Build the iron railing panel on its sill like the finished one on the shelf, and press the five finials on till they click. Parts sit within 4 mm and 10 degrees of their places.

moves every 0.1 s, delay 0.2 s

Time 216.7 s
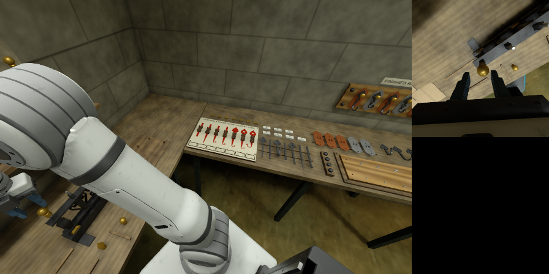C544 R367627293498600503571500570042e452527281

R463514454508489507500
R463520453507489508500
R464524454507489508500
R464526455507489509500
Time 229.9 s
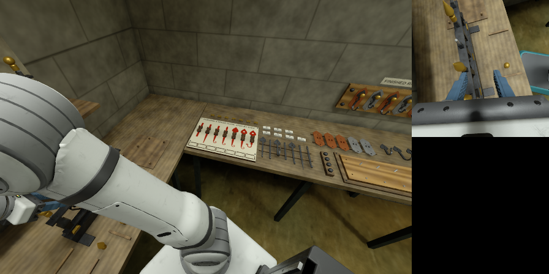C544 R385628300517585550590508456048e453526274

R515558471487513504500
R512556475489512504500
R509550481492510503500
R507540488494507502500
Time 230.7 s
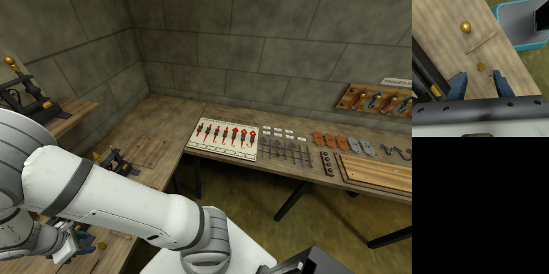C544 R398670281519597518570500429048e439535273

hold
hold
R501508501
R503517503
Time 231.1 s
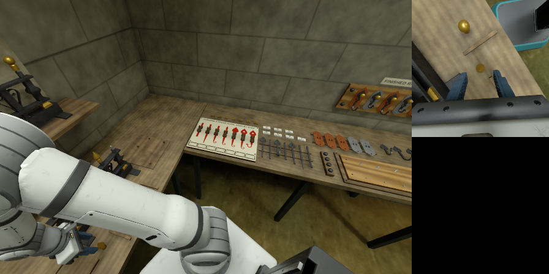C544 R398672281519597518569500428048e437536273

R503523504
R503524503
R502522501
R502519501499499500483
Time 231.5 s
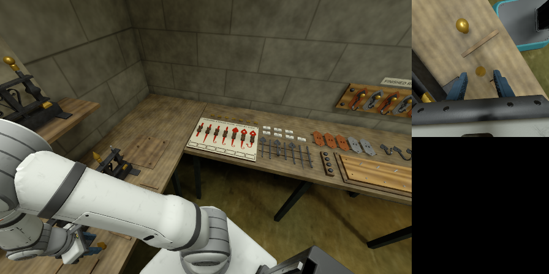C544 R399678282519597518570500428048e434540273

R501513501
R501508501500500500500
hold
R500501500
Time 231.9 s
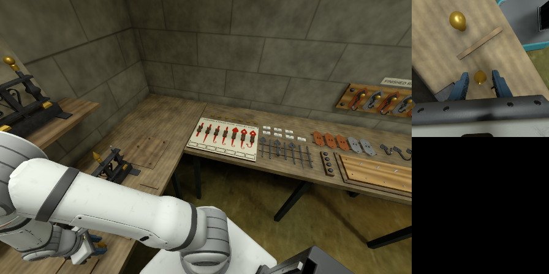C544 R400686283519597517570499429039e428545274

hold
R500500500500500500469
hold
hold
hold
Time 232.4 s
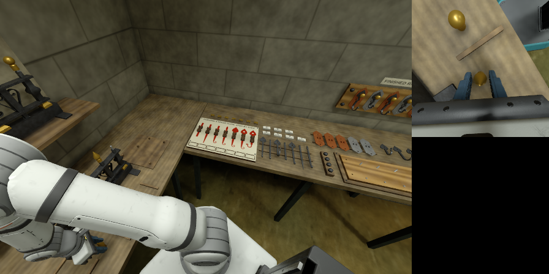C544 R400687283519597518570499428031e428545274

hold
hold
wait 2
R500494500
R500486501
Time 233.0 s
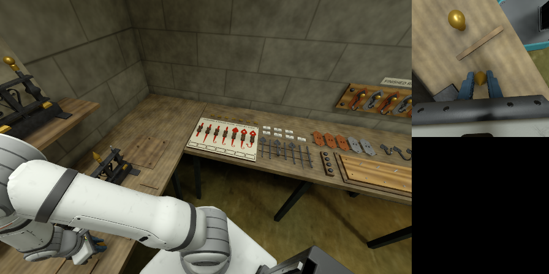C544 R400687283519597518570499428023e428545274

R500473503
R500463508500499501500
R498453517501498501500
R497447526501497501500
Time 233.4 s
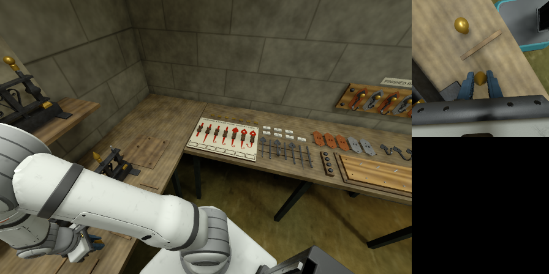C544 R400679284518597518570500429023e432541274

R494446532501497501500
R493447535502497501500
R490449538502498501500
R488451540
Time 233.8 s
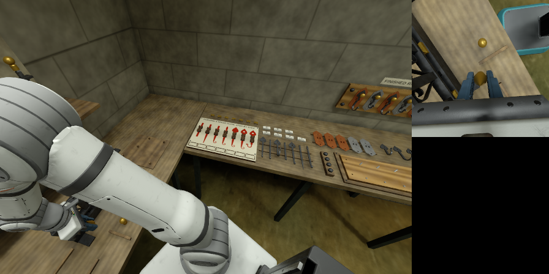C544 R398657295516597519573502432023e447530279

R486455544501501499500
R484459547501503498500
R483465548500504498500
R483472546499504498500
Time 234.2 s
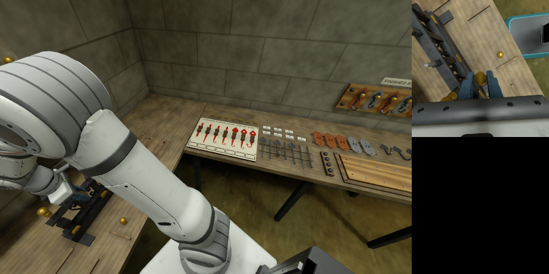C544 R392637313516597520573502432023e456524284

R485483539499503499500
R488492530499501499500
R493501518
R497507508
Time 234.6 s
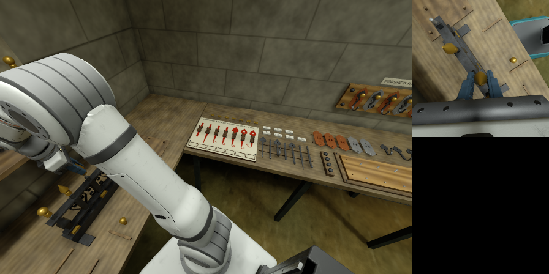C544 R385627331519597517570499428023e454527292

R499506502
hold
R500499499500501500500
hold
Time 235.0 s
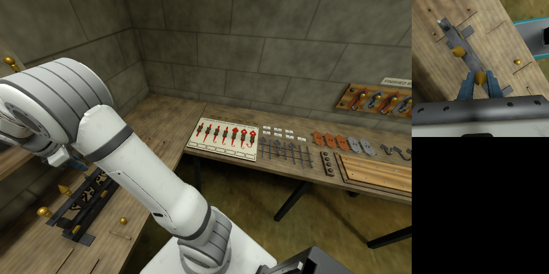C544 R384628335519597517570499428023e451530295

R500500500
hold
hold
R497501498
R494502496
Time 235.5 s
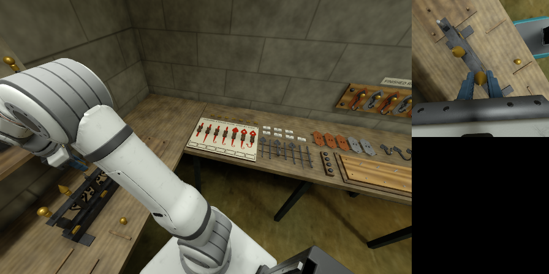C544 R384629335520597517569499428023e450530295

R492504495
R493505496
R495506497
R498506499
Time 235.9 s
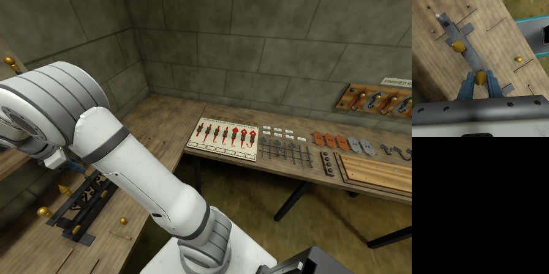C544 R381630333520597517569499428023e448531295

R500508500
R501509500
R501511500
R500511500
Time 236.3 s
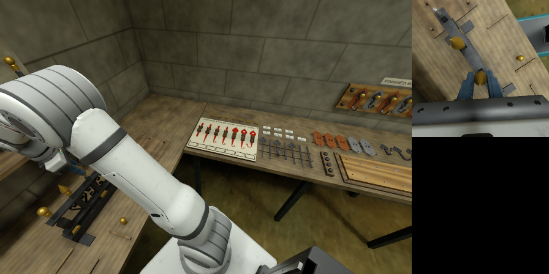C544 R380633333519597517569499428023e447532295

R500508500
R500504500
R501504500
hold
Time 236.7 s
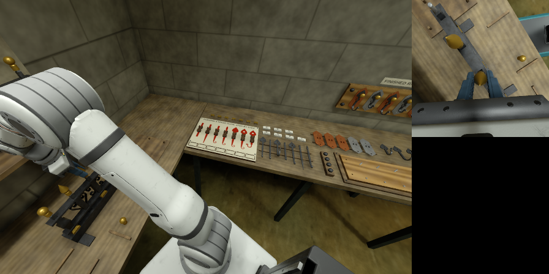C544 R380637333519597517569499428023e445533296

hold
R500503500
R500502500500500500514
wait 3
R500498500
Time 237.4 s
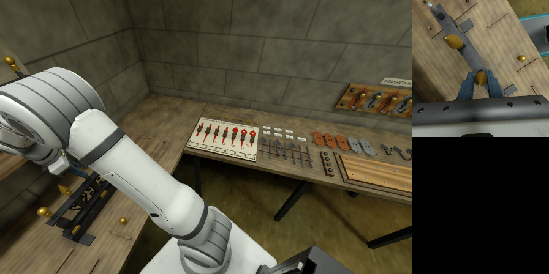C544 R380637333519597517569499428027e445533296

R500493500
R500487500
R500477500
R501468499500500500514
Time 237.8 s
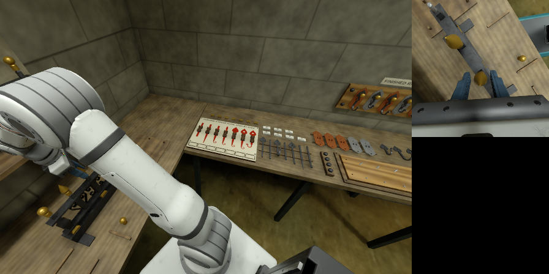C544 R380636333519597517569499428037e446533295

R506467495500501501500
R511472489501502501500
R520485481502502501500
R526500474503502501500
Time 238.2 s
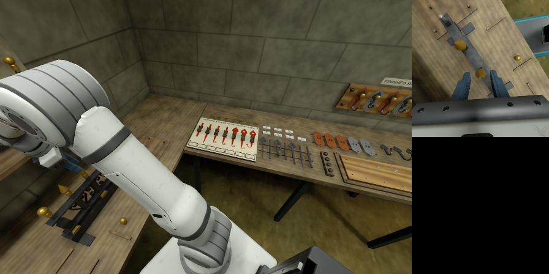C544 R381624332519597517569500427039e451529293

R529519471
R529535472501500500500
R526547475500499499500
R523552477500498499500
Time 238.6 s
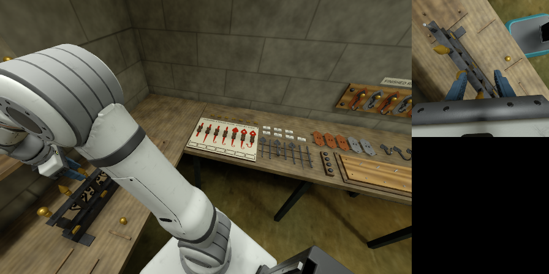C544 R391624323517596520567503426051e460523287

R521554479499498499500
R520554480498498500500
R519555481498498500500
R517553483498499500500
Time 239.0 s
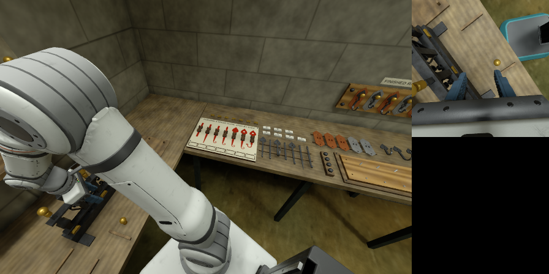C544 R402645312518596521569503427051e457524285

R514547487
R511539491498500500500
R507527496
R503516500
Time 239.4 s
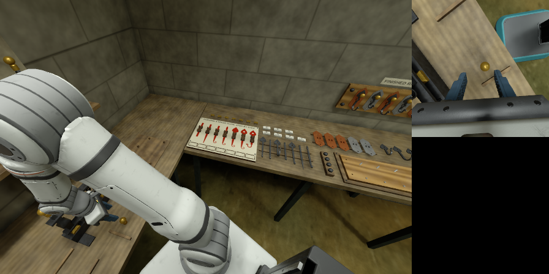C544 R410668305518597519570501428051e446531286

R501507501500500500500
hold
hold
hold
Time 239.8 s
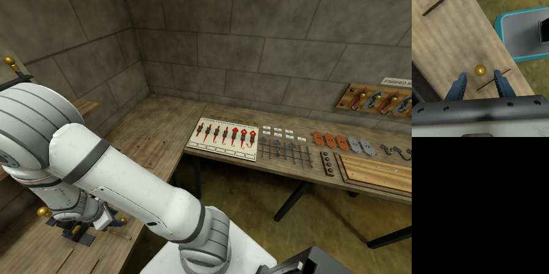C544 R411676305518597518570500428051e440535287

hold
R501506501
R503513502
R503519503
R502521502500500500483
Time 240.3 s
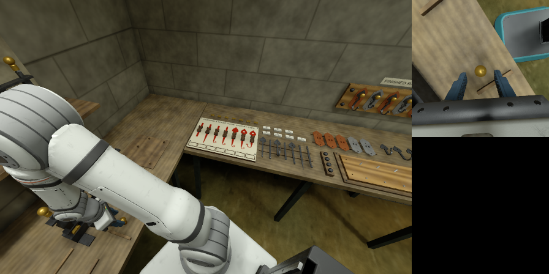C544 R411677305518597518570500428051e439536287

R502518501
R501512501
hold
R500501500
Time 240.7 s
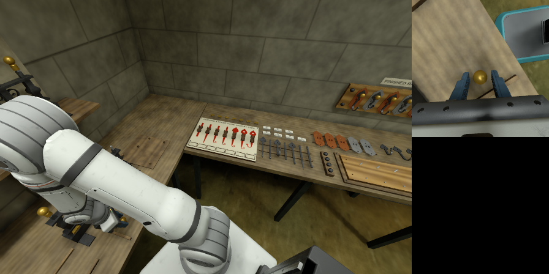C544 R413685306519597518570500428040e434541289

hold
R501500500500500500466
hold
hold
R500500500
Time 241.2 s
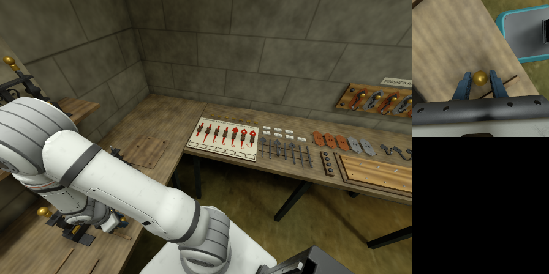C544 R413687306518597518570500428032e433542289

hold
hold
R500494500
R500487501
R500477504
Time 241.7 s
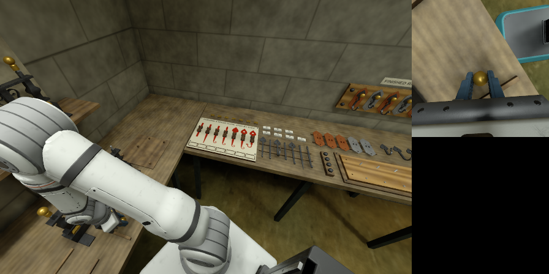C544 R413687306519597518570500428026e433542289

R499468509500499500500
R497461520
R495457531501498500500
R493455539501498501500
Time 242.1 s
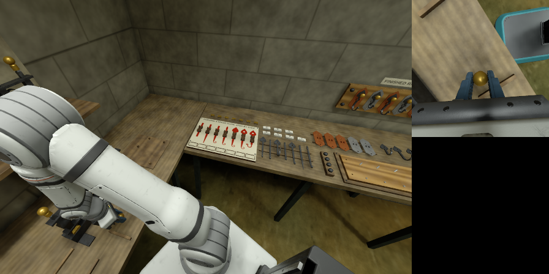C544 R413678308518597518570500429026e440536289

R492455542501498501500
R491456544
R490458546502499500500
R488459547502501500500
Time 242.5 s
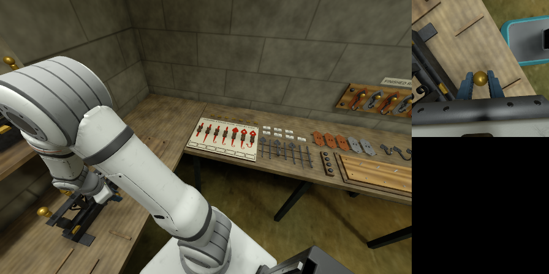C544 R410661321517597518572501430026e453528293

R487460547501502499500
R486463547500503499500
R485466548499502499500
R485469548499502499500
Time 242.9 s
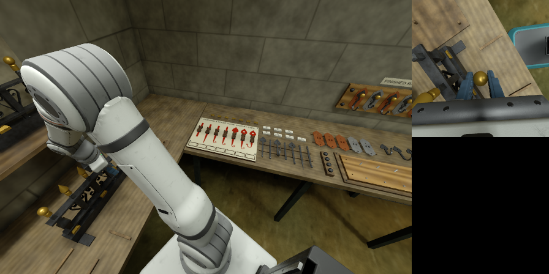C544 R404641343517597519571502430026e459526298

R486474546499501499500
R487483539
R489493529500500499500
R494502517
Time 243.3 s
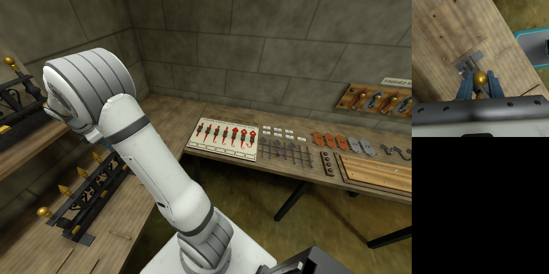C544 R398628363519597517569499428026e456530306

R497507507500500500500
R499505501
R500502500
hold
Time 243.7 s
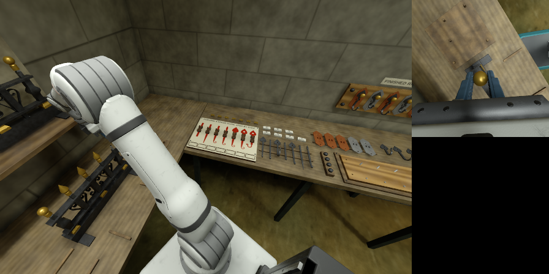C544 R395628372520597516569498428026e452534311

hold
R497500498
R493502496
R491504495
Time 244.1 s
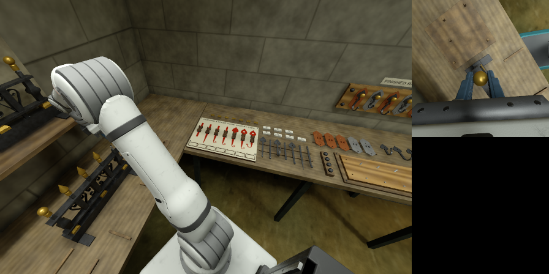C544 R394628372519597516569498428026e452534312

R492504495
R496505497
R499506499
R500508500
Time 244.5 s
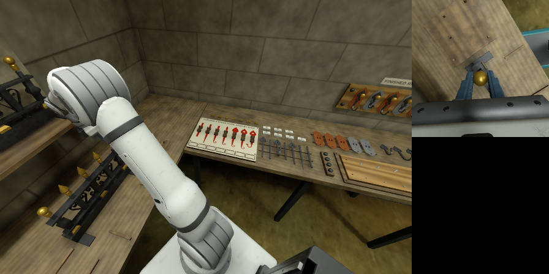C544 R391630370520597516569498428026e450536311

R500509500
R500510500
R501511500
R501509500
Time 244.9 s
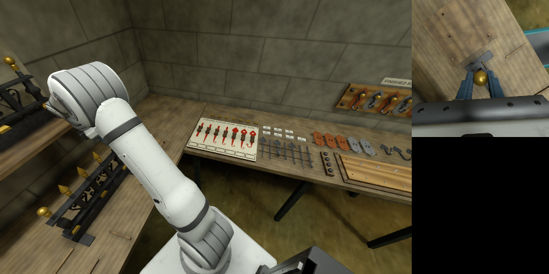C544 R391634370520597516569498428026e449537312

R501505500
hold
hold
R500503500
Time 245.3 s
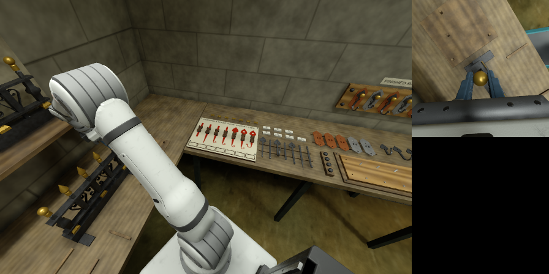C544 R391636370519597517569499428026e448538313

R500503500500500500513
R500502500
hold
hold
hold
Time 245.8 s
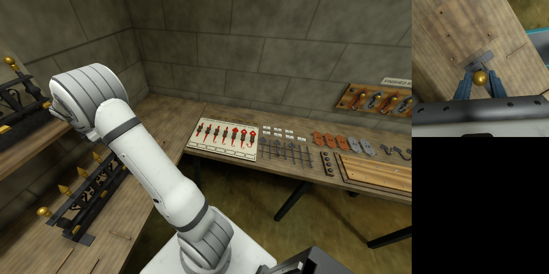C544 R391637370519597517569499428032e448538313

R500494500
R500487500
R501477500
R504470499
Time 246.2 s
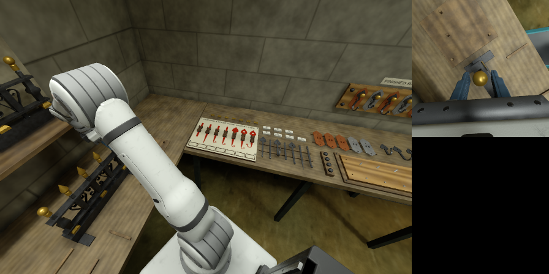C544 R391636370519597517569499428039e448537312

R513466496
R523464493499500500500
R533460490
R539458488500500499500
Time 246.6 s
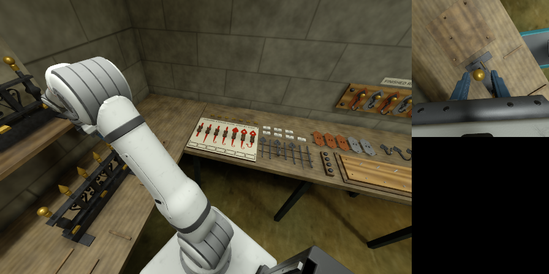C544 R393624370519597517569499428039e453533309

R538462488
R532468490
R522478494
R514487496
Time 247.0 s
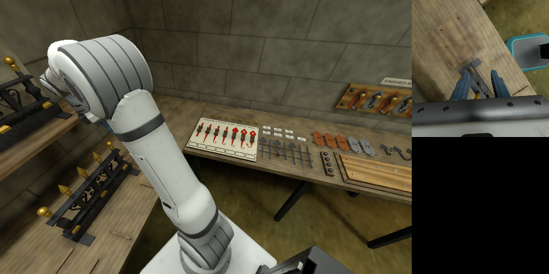C544 R408607365519597516570498428039e467523301

R506494499
R502499500500500500500
hold
R500500500
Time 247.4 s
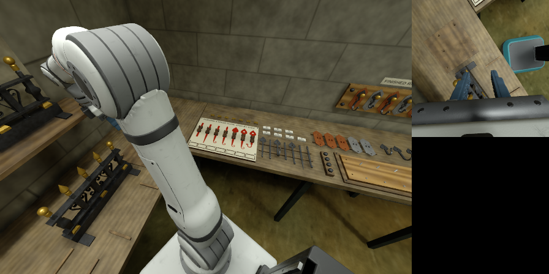C544 R415601363519597516570498428039e474520297

hold
hold
hold
hold
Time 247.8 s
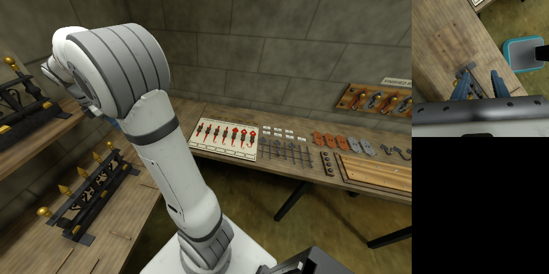C544 R415601363519597516570498428039e474520297

hold
hold
hold
hold
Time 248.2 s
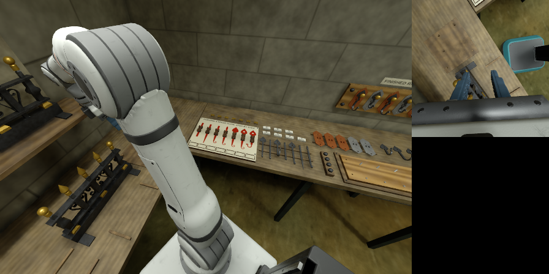C544 R415601363519597516570498428039e474520297

done
